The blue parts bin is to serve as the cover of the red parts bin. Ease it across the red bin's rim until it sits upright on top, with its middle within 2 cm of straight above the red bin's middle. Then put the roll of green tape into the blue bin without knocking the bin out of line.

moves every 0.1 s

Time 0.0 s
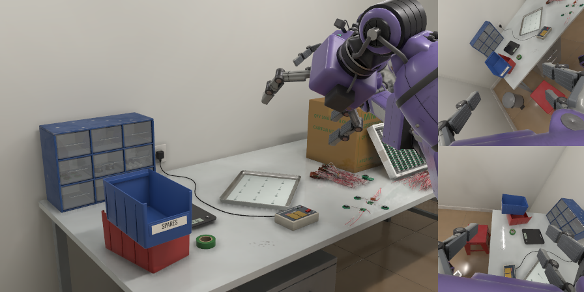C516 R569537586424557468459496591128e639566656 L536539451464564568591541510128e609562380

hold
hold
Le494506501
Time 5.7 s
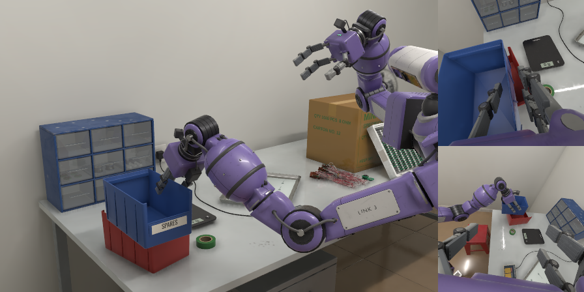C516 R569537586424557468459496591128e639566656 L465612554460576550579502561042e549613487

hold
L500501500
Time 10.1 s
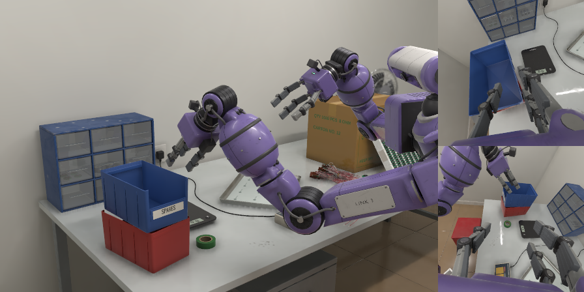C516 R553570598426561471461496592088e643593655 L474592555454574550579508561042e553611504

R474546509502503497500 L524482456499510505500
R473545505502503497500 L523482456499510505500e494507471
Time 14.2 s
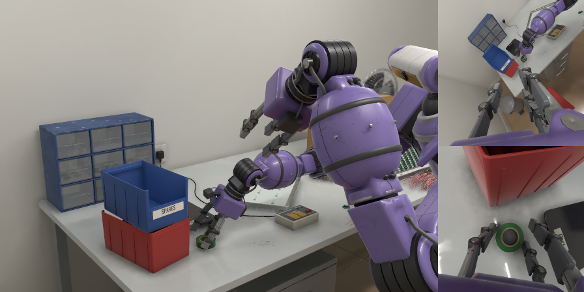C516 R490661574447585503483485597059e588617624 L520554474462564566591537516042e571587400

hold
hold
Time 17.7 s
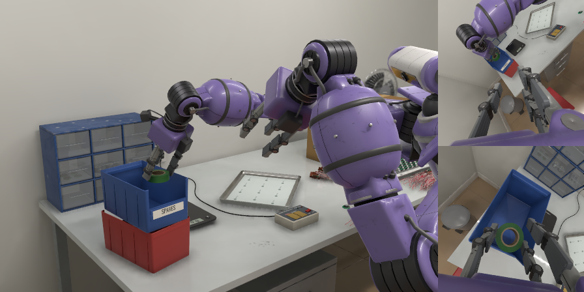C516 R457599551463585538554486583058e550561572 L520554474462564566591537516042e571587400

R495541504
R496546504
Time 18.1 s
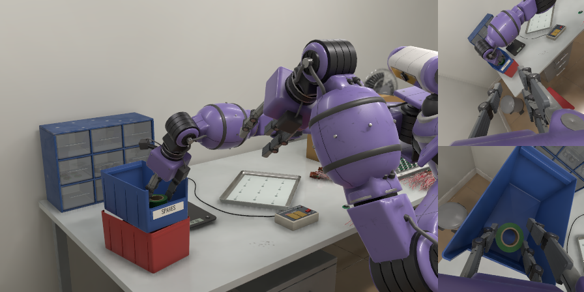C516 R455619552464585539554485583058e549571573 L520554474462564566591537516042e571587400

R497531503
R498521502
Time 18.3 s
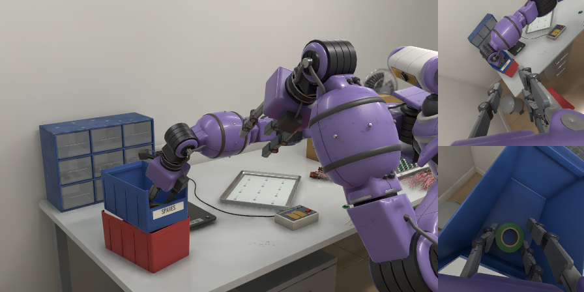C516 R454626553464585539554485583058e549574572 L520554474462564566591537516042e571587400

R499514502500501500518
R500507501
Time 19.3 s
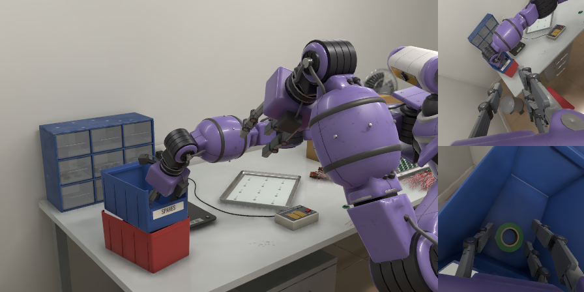C516 R454627553464585539555485583077e549576572 L520554474462564566591537516042e571587400

R503470497
R504463497500499500500
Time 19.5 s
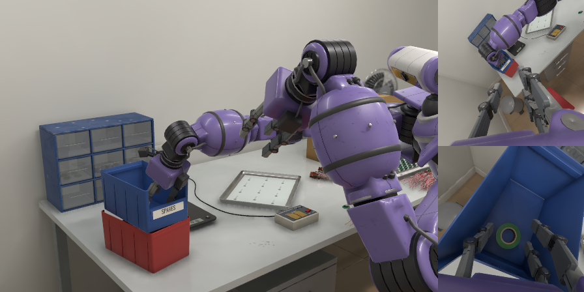C516 R455621552464585539554485583077e549572572 L520554474462564566591537516042e571587400

R504459497
R504458496
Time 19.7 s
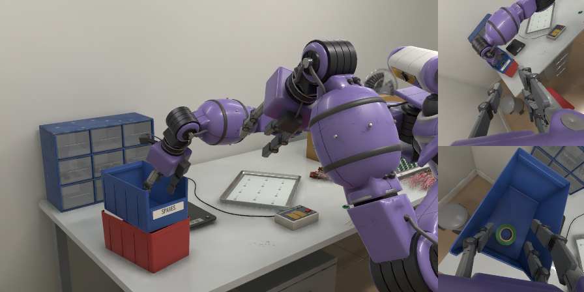C516 R456611552463585538554486583077e549568573 L520554474462564566591537516042e571587400

R504458495
R505458496500500500500
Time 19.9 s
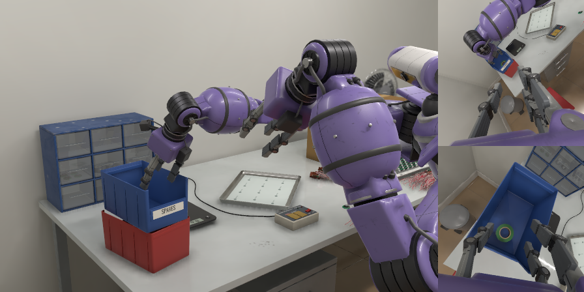C516 R457602551463585538554486583077e549562572 L520554474462564566591537516042e571587400

R512460498
R520462500
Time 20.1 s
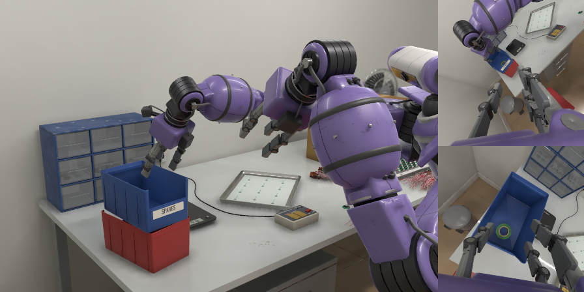C516 R459593550463585538554486583077e550558573 L520554474462564566591537516042e571587400

R526468502
R529475503
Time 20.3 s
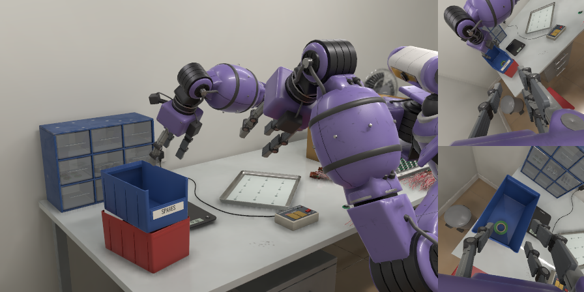C516 R465585550463585538553486583077e551555578 L520554474462564566591537516042e571587400

R524483503
R515489502e505489511
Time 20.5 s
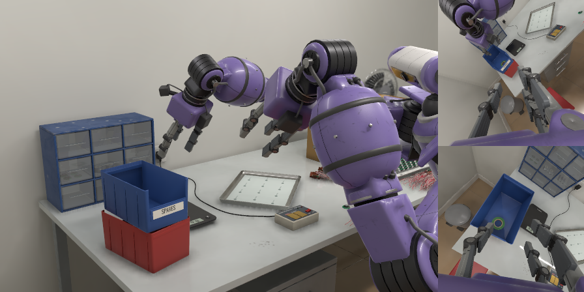C516 R471581551462584538553486583077e552553583 L520554474462564567591537516042e571587400

R507496501
hold
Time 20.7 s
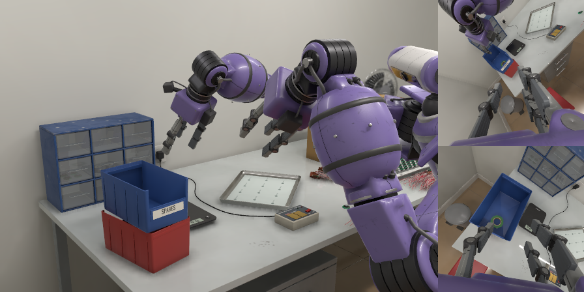C516 R472579551463585538554486583077e553551584 L520554474462564566591537516042e571587400

hold
hold
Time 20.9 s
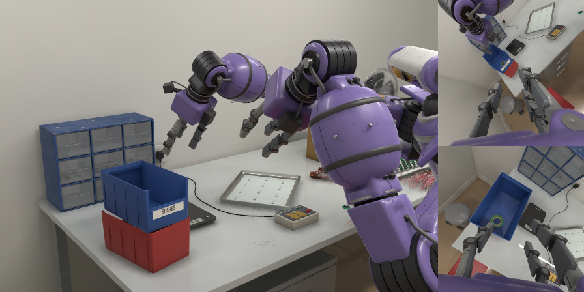C516 R472580551463585538554486583077e553551584 L520554474462564566591537516042e571587400

R500500500
hold
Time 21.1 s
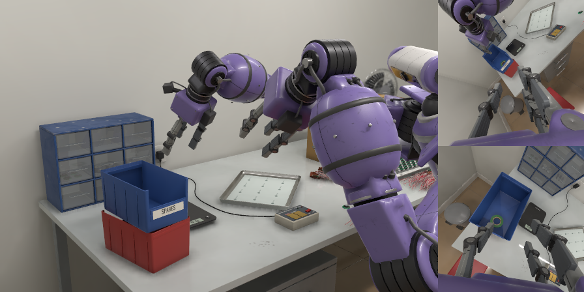C516 R472580551463585538554486583077e553551584 L520554474462564566591537516042e571587400

hold
hold
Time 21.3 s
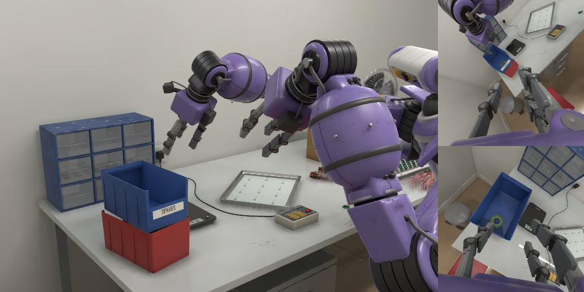C516 R472580551463585538554486583077e553551584 L520554474462564566591537516042e571587400

hold
hold
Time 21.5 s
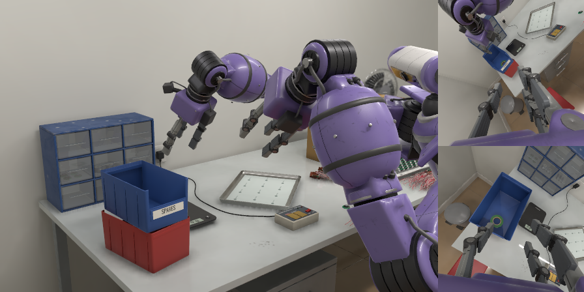C516 R472580551463585538554486583076e553551584 L520554474462564566591537516042e571587400

hold
hold
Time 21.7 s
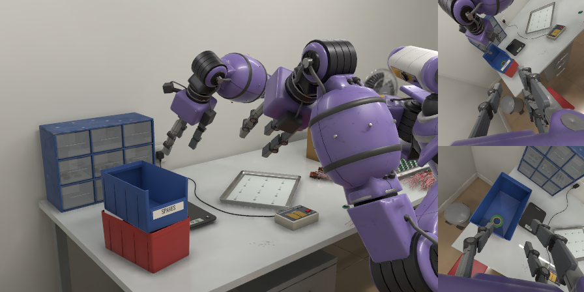C516 R472580551463585538554486583077e553551584 L520554474462564566591537516042e571587400

done
